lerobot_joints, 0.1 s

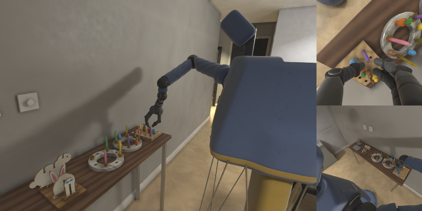R joints 110 52 -124 129 -62 -21 125, 664 -289 129, 34 0 -94, 76 59 27, 20, tips 0 -22 176, 15 21 178, -15 20 178. Torso joints 746. Base. Camera 138 944 659, 34 -90 -26, -93 -36 3
{"j1.pos": 109.6, "j2.pos": 52.4, "j3.pos": -124.4, "j4.pos": 128.9, "j5.pos": -62.2, "j6.pos": -21.2, "j7.pos": 125.5, "grip.pos": 13, "thumb_x.pos": 0.0, "thumb_y.pos": -22.0, "thumb_z.pos": 176.3, "index_x.pos": 15.2, "index_y.pos": 21.0, "index_z.pos": 177.7, "middle_x.pos": -15.2, "middle_y.pos": 20.1, "middle_z.pos": 177.7, "t1.pos": 746.1, "forward.pos": 0.0, "left.pos": 0.0, "turn_left.pos": 0.0}

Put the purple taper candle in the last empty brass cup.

{"j1.pos": 106.8, "j2.pos": 52.3, "j3.pos": -124.6, "j4.pos": 128.1, "j5.pos": -60.8, "j6.pos": -23.7, "j7.pos": 124.4, "grip.pos": 13, "thumb_x.pos": 0.0, "thumb_y.pos": -22.1, "thumb_z.pos": 176.3, "index_x.pos": 15.2, "index_y.pos": 21.1, "index_z.pos": 177.7, "middle_x.pos": -15.2, "middle_y.pos": 19.7, "middle_z.pos": 177.5, "t1.pos": 746.2, "forward.pos": 0.0, "left.pos": 0.0, "turn_left.pos": 0.0}
